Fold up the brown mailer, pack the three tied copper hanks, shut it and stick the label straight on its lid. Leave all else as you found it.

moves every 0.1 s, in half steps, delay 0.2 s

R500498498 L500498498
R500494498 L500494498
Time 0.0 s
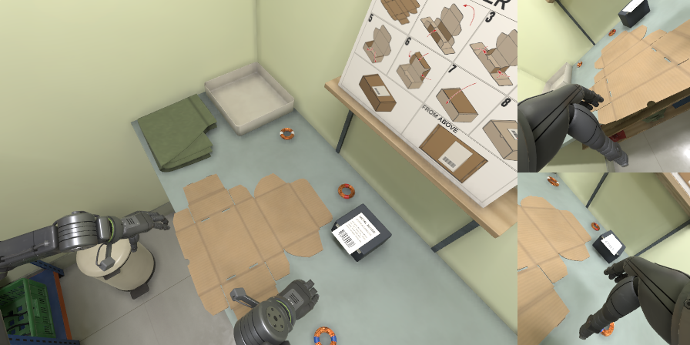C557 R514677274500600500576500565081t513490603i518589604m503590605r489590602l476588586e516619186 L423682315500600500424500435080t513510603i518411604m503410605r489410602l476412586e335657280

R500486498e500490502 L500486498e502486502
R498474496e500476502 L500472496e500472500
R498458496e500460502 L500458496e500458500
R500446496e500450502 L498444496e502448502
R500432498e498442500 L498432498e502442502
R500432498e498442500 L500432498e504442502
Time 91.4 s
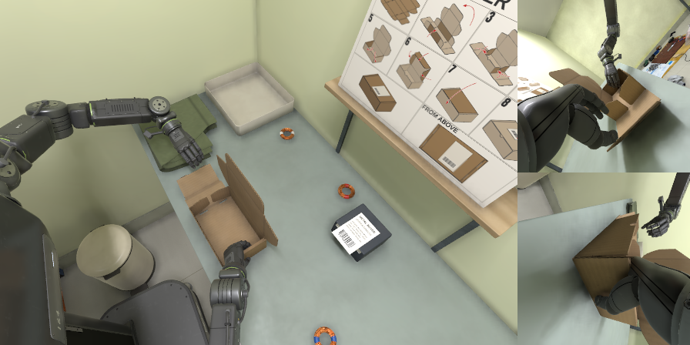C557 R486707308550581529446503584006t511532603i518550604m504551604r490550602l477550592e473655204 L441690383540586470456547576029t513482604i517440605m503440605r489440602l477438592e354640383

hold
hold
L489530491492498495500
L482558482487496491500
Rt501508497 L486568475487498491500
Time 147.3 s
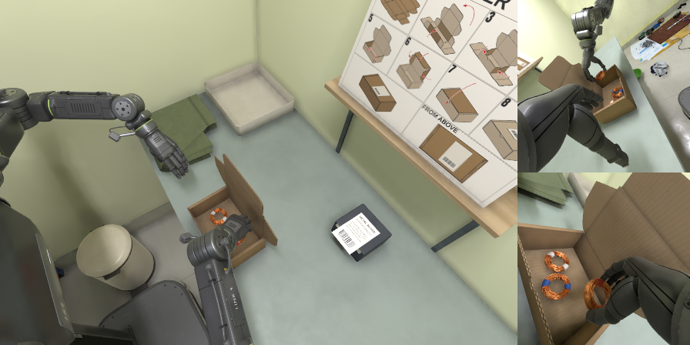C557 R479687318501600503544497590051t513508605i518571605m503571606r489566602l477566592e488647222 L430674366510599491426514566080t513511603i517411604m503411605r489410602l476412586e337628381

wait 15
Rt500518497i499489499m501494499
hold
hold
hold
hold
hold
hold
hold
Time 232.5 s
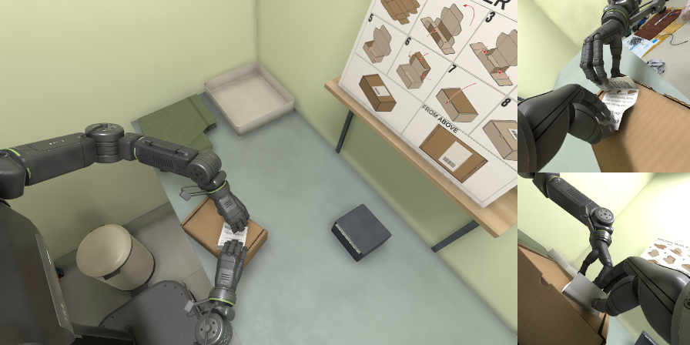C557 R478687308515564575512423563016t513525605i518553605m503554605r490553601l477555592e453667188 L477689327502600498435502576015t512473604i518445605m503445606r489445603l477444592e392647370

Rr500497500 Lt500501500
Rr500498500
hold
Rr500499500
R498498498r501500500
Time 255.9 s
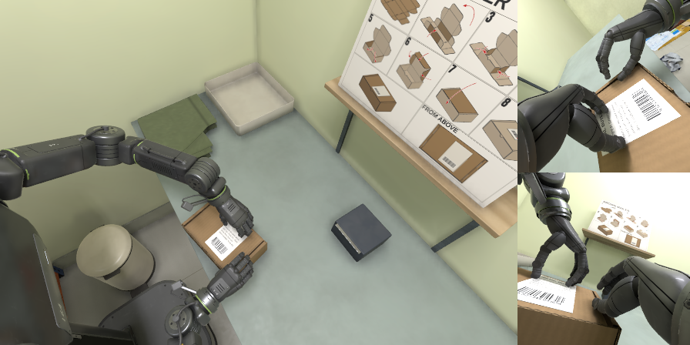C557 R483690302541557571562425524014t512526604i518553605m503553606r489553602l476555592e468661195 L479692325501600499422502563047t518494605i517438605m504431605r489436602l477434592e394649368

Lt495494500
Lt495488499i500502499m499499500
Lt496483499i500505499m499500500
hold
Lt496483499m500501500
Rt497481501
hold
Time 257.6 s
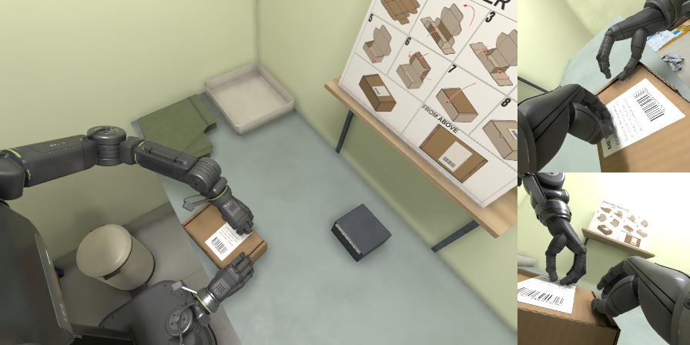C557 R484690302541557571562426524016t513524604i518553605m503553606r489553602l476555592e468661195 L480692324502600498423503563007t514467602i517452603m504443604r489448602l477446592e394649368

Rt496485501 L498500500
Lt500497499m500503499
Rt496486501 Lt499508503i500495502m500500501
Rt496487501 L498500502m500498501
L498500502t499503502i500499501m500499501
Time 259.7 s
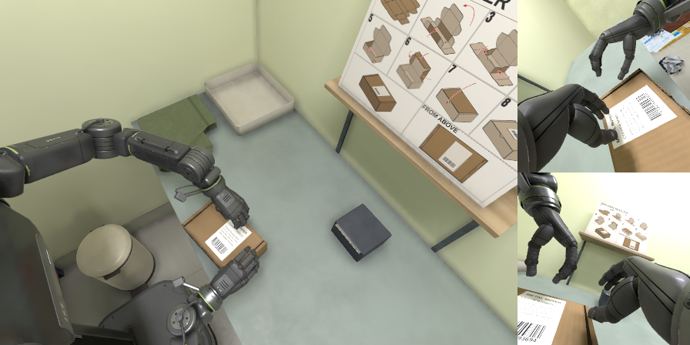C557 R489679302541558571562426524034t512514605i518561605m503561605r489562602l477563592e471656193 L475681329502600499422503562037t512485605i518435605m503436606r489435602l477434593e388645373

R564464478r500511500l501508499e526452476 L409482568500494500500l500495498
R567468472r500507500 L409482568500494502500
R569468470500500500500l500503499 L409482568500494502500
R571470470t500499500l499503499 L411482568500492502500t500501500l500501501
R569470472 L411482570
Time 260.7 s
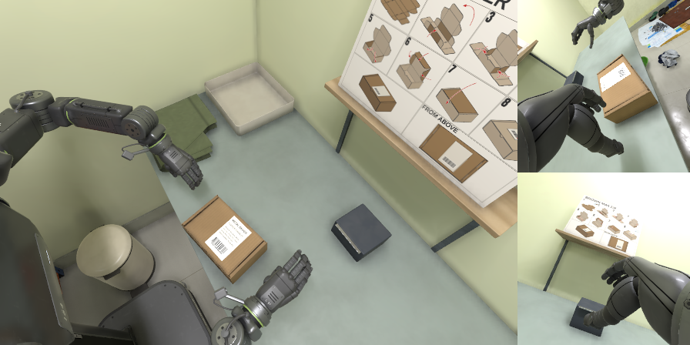C557 R516666292541558571563426524061t513502605i518576605m503576605r489577602l477578591e478639183 L440674356503600499416503555061t512498605i518424605m503424606r489423602l477423591e348630384

hold
R498498500
R496498500
hold
hold
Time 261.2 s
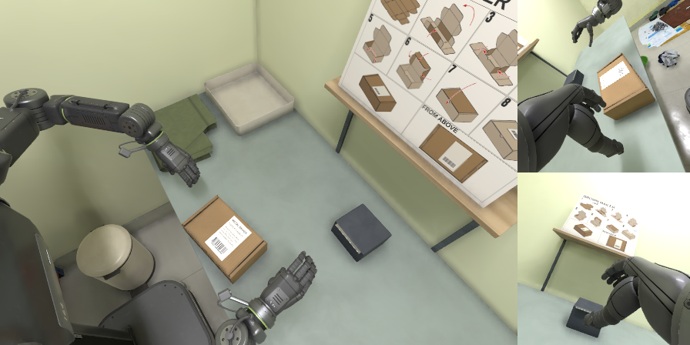C557 R516666292541558570563426524061t513502605i518576605m503576605r489577602l477578591e478638183 L440674357502600499416503555061t512498605i518424605m503424606r489423602l477423591e347630384

hold
hold
hold
hold
hold
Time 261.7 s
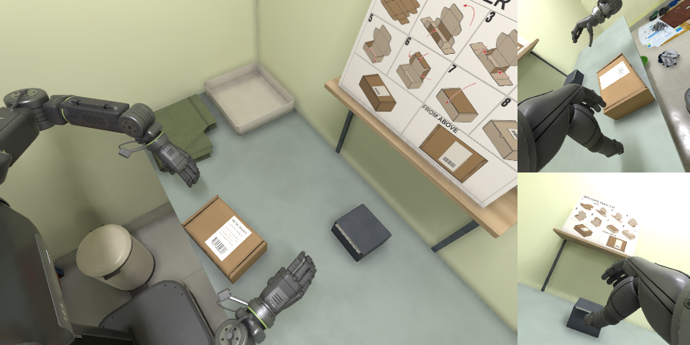C557 R516666292541558570563426524061t513502605i518576605m503576605r489577602l477578591e478638183 L440674357502600499416503555061t512498605i518424605m503424606r489423602l477423591e348630384

hold
hold
hold
hold
hold
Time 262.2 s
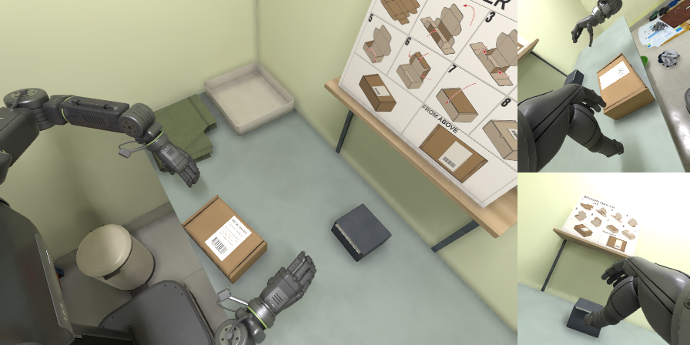C557 R516666292541558570563426524061t513502605i518576605m503576605r489577602l477578591e478638183 L440674357502600499416503555061t512498605i518424605m503424606r489423602l477423591e348630384

done
